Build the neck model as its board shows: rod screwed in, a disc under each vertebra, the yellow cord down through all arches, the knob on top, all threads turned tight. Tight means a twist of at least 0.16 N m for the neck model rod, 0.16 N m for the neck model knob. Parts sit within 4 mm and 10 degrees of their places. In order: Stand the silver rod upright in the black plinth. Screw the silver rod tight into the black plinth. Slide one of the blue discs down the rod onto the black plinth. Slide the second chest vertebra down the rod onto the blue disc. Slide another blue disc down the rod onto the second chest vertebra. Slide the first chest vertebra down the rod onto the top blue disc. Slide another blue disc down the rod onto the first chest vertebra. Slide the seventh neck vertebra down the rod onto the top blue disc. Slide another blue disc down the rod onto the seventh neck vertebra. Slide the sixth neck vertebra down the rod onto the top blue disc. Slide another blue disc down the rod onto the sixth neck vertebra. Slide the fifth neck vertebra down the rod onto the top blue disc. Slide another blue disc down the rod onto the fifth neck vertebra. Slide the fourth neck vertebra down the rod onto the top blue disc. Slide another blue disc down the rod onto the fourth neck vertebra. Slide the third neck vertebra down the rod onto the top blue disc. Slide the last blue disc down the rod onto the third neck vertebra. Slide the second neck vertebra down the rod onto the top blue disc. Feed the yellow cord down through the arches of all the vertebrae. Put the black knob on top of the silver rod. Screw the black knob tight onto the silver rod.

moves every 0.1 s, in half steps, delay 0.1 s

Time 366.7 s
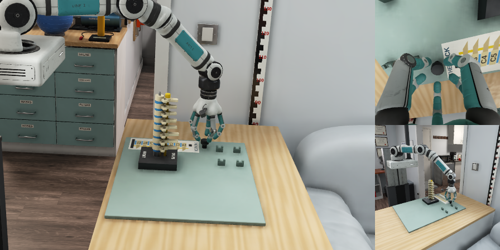C521 R525689720499600500460500592049t500468647i531490647m520527647r481526647l468489647e454564678

R498516498t500506500i494502500m497496500r504495500l504502500
Rt500506500i494502500m497496500r504495500l505501500
R498500498t500506500i494502500m496496500r504495500l505501500
Rt500506500i494502500m496496500r504495500l505501500
Rt500506500i494502500m497496500r504495500l505502500
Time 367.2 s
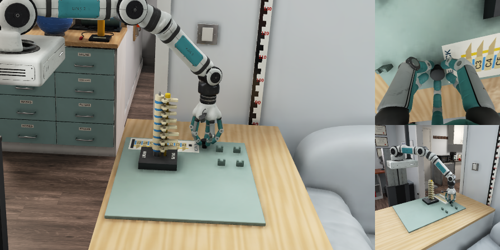C521 R525691720500600500460500592032t500477647i523493647m515521647r486519647l474491647e455567678

Rt500506500i494502499m497495500r504495499l505502500
Rt500500499i498501499m497495500r501499499l505502500
Rm497495500l505502500
Rm500499499l503501500
Rt500508497i492503496m496495496r505492496l505502497
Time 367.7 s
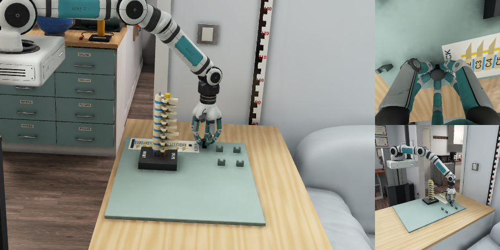C521 R525691720500600500460500592029t500478647i521493647m513518648r487519647l479493647e455567678

Rt500512496i486505494m492490494r509488494l510504494
Rt500514494i482506491m489486491r511484491l515505491
Ri483505491m490486491
hold
hold
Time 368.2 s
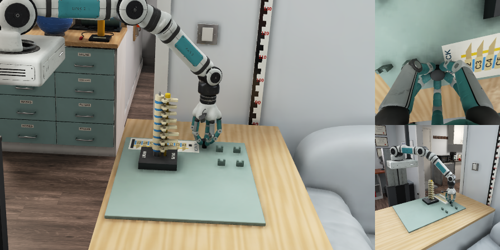C521 R525691720500600500460500592026t500480647i519494647m512517647r487517647l480493646e455567678

R498482498
R498464498
R496436496500498500500
R488414488500492500500
R472400474500476500500
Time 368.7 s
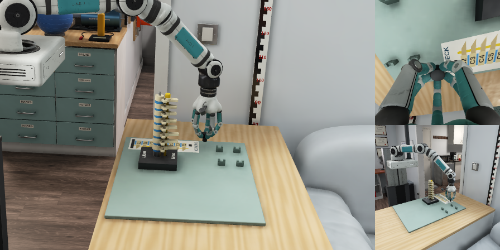C521 R524679719500600500458500591026t500480647i519494647m512517647r487517647l480493646e454554678

R453398459500460500500t500512495i484504491m491486492r512486491
R443398451500452500500
R441398447500448500500
R439402445498446502500
R437404445498444502500
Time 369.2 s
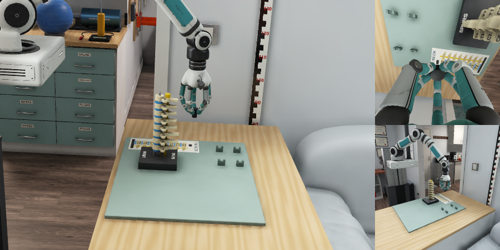C521 R510653707501600501423500564026t500480647i519494647m512517647r487518647l480493646e444521670

R433406441498440502500
R431408439500438502500
R427414435500436502500
R425420435500434500500
R429434437498436500500
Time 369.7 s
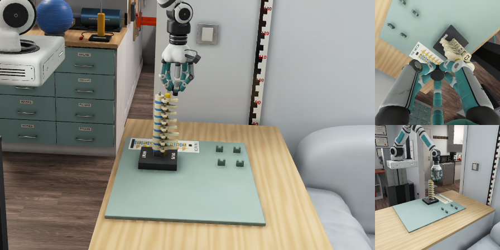C521 R492629690501600501401501512026t500480647i519494647m512517647r487518647l480493646e425496657

R439452445498444502500
R459484463498462502500
R478512480500480502500
R492518492500492502500
hold
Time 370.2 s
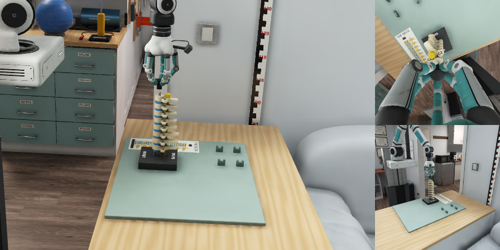C521 R482626682500600500402500481026t500480647i519494647m512517647r487518647l480493646e417491652

R498498498
hold
hold
hold
R500500496
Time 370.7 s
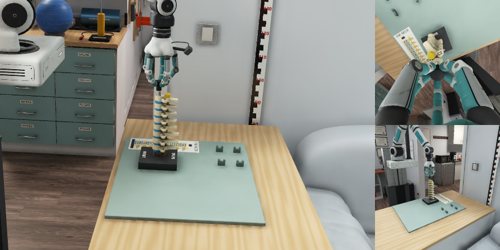C521 R482626682500600500402500481026t500480647i519494647m512517647r487518647l480493646e417491652

R502504494
R502508494
R498510496
R498506498t500512494m491485491l514505492
hold
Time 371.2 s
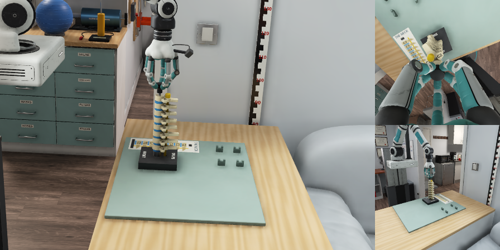C521 R483628682500600500402500481026t500480647i519494647m512517647r487518647l480494646e419492652

hold
R496498498
R496498498500502500500
R496500498500516500500
R496502498500534500500
R496502498500556500500
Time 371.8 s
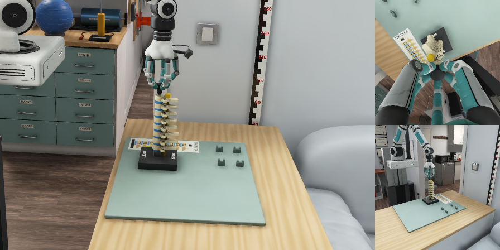C521 R483629682500600500401500490026t500480647i519494647m512517647r488518647l480494646e419492652

R496502498500574500500
R494502500500588500500
R494502500500598500500
R494504500500604500500
R494504500500606500500
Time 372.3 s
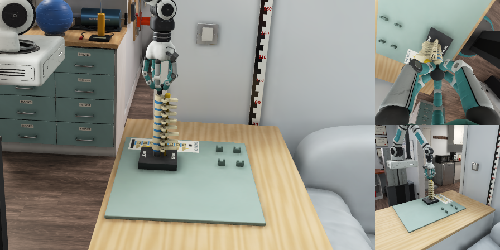C521 R483629682500600500421500562025t500480647i519493647m513516647r488517647l480494646e419492653

R494502498500604502500
R496502498502604502500
R496504498502606500500i484506491m490487492r510486492l514504492
R494502500500606500500
R496502500500604502500
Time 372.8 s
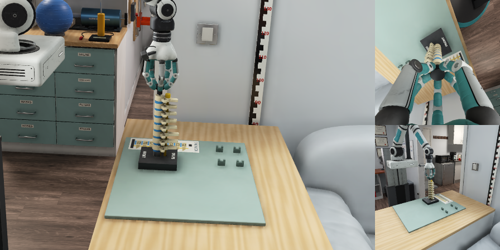C521 R482629682500600500507500600025t500480647i519493647m513517647r488517647l480493646e419492653

R496504500500604502500
R496502498500606500500
R496502498500606500500
R496504498502604500500
R496504498502604500500
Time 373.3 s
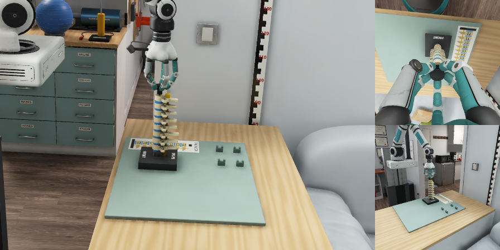C521 R482629682500600500587500550025t500480647i519494647m512517647r487517647l480493646e419492653

R496502498500606500500
R496502498500606500500
R496504498500604500500
R496504498500604500500
R496502498502604502500
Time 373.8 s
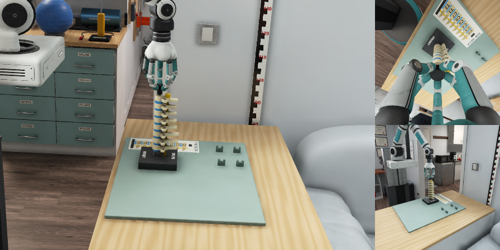C521 R482629682500600500594500466025t500480647i519494647m512517647r488518647l480494646e419492653

R496502498502606500500
R496504496500606500500
R496502498500604500500
R496502498500604502500
R494504496500606502500
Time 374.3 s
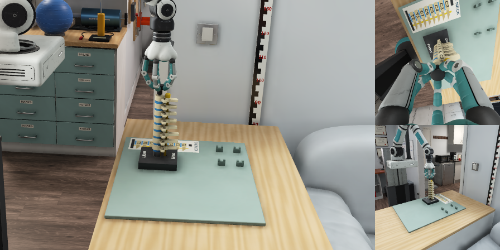C521 R483629682500600500515500401025t500480647i519494647m513517647r488518647l480494646e419492653

R494502496500606500500
R494502498500604500500
R494504498500594500500
R494504498500580500500m489486491l514503493
R494502498500554500500
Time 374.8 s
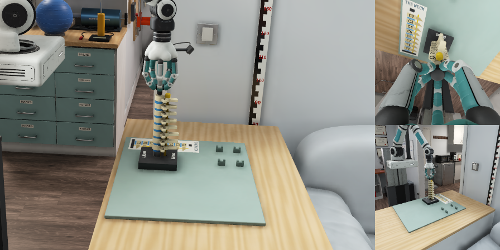C521 R483630682500600500436500423025t500480647i519494647m513517647r488518647l480494646e419492653

hold
R494504498500506502500
hold
R498498498500500500500
hold
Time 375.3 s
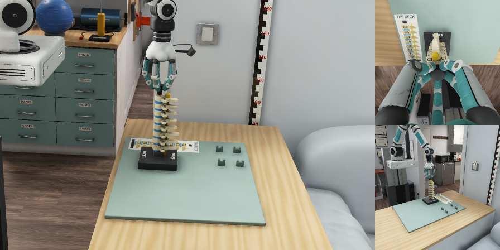C521 R483629682500600500419500442025t500480647i519494647m513517647r488517647l480493646e419492653

hold
hold
hold
R498498498500500500500
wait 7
R496500498500496500500t500509496i488505494m491490493r507489494l511502495
R494504498502492500500t500503498i496502498m497496498r503496498l504501498
R494504498502490500500t500499500i500499500m501500500r500501500l499500500
R494504498500484500500i500499500m501500500r500501500
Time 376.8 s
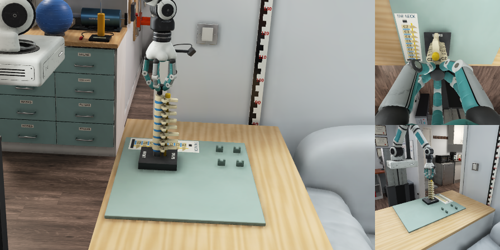C521 R483629682500600500421500439026t500479647i520494647m513517647r487517648l480493646e419492653

R494504498500464500500i501500500m501501500r500501500l499500500
R496502498500442500500t500499500r500501500l499500500
R496500498500420500500t500498500i502499500m502502500r498503500l497499500
R496500498500404500500t500493499i505497499m504505499r496505499l494498500
R498498498500396500500i505497498m504505499l494499500
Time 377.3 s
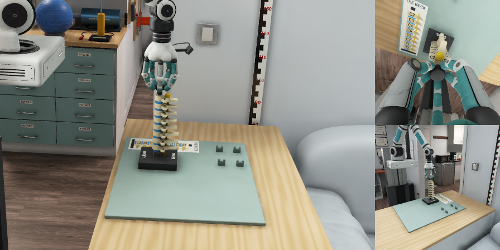C521 R482630682500600500461500408032t500476648i524493648m515519647r486520648l478492646e419492653

R498498498500396500500t500496499i505498498m502503499l496499500
R498498498500396500500i502500500m500501500r499501500l499500500
R498498498500396500500t500501500
R498498498500396500500i499501501
R498498498502396500500
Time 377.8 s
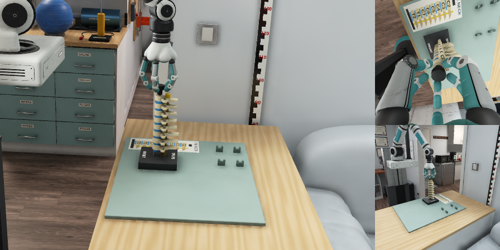C521 R482630682500600500554500416041t500472647i528491647m517523646r483523647l473491646e419492653

R498498496502396500500i499500500
R498498496500396500500
R498498498500396500500
R498498500500396500500
R498498498500396500500
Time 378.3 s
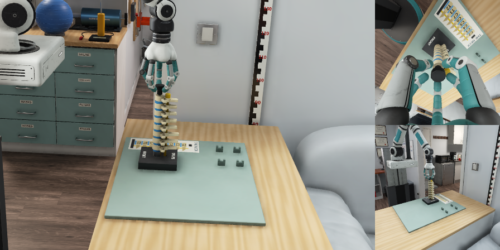C521 R482630682500600500599500487040t500472647i527491647m517523646r483523647l473491646e420492653

R498498498500394500500
R498498496500396500500
R498498498500396498500
R498498498500396498500
R498498498500396500500
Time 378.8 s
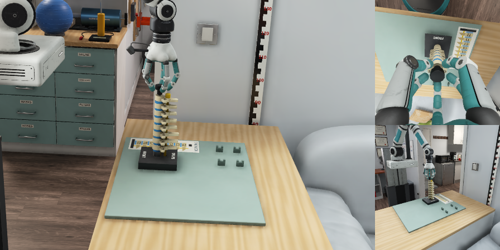C521 R482630682500600500567500575040t500472647i527491647m517523646r483523647l473491646e420492653

R498498498500396500500
R498498498500396500500
R498498498500396500500
R498498498500396500500
R498498498500396500500
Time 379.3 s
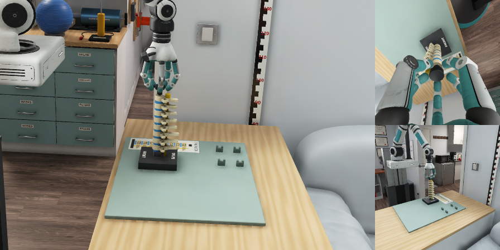C521 R482630682500600500467500594040t500472647i527491647m517523646r483523647l473491646e420492653

R498498498500396500500
R496498498502396500500
R496498496502396500500
R498498496500396498500
R498498498500406498500
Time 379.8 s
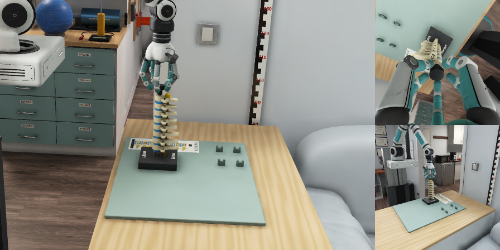C521 R482630682500600500403500526040t500472647i527491647m517523646r483523647l473491646e420492653

R498498498500422500500
R498498498500450500500
hold
hold
R498498498500504500500t500501500i499500500r501499500
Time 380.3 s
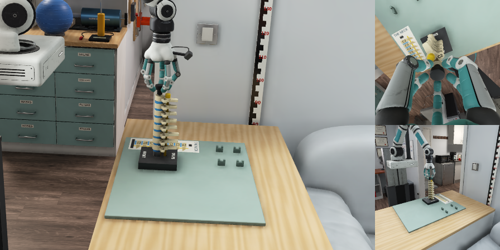C521 R482630682500600500402500478040t500472647i527491647m517523646r483523647l473491646e420492653

R498498498500508500500t500504500i496501500m498497500r503496500l503501500
R498498498500522500500t500505500i495502500m497496500l504502500
R498498498500536500500t500505500i495502500r503495500
R498498498500556500500t500505500i495502500m497496500r503495500l504502500
R496498496500574500500t500500499i499500500m497496500r503495500l504501500
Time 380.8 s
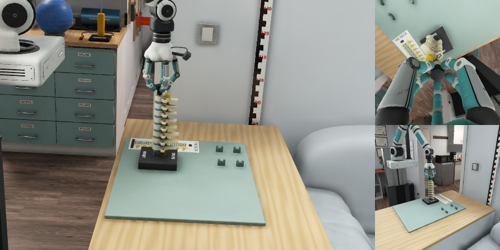C521 R482630682500600500400500498031t500477647i523492647m514519647r486519647l477493646e420492653

R496498496500588500500t500499499m497496500r504495499l504501500
R496498498500598500500m497496500r501499499l505501500
R498498498500604500500t500504499i495502498m498498499r502497498l503501499
R498500496500606500500t500509497i489504495m495494496r505492495l509502495
R498500496500604500500t500513495i484506492m492490492r508487492l514503492
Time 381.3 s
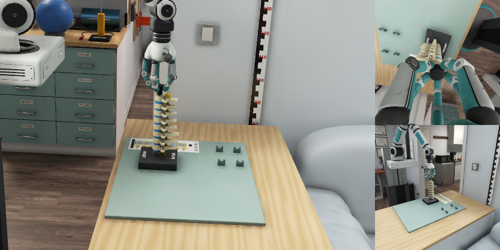C521 R482630682500600500435500576027t500476647i522493647m512516647r488517647l478494647e420492653

R498498496500604500500i485505492m491488491r509485491l516502491
R496498498500604500500m492488492
R496498498500604500500t500511495
R496498496500606500500
R496498496500606500500i486503493r508485492
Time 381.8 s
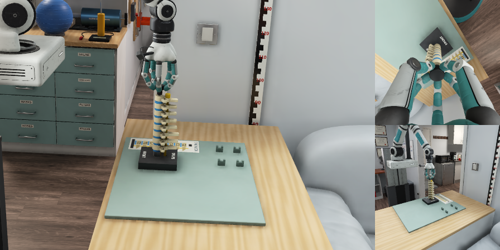C521 R483630682500600500525500597025t500478646i520494646m511516646r489517647l479495646e420492653

R496498496500604500500
R494498496500604500500
R494498496500604500500
R494498496502604502500
R494498496502606502500l516501492
